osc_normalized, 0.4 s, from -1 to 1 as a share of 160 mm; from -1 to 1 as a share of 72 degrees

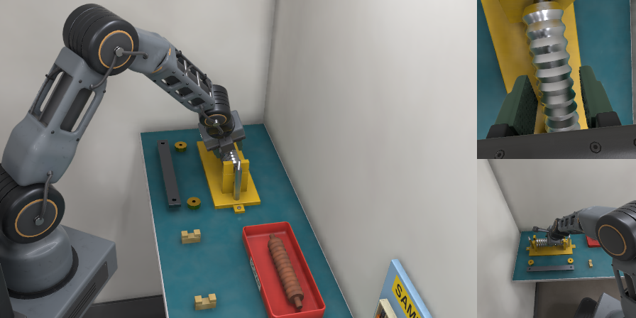R 541 -205 82, 49 -2 -87, 52 -80 31, 45. Camera -534 -579 898, 76 24 -60, 35 -94 6

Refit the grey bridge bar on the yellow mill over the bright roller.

[-0.042, 0.005, 0.074, 0.010, 0.002, 0.000, 0.03]
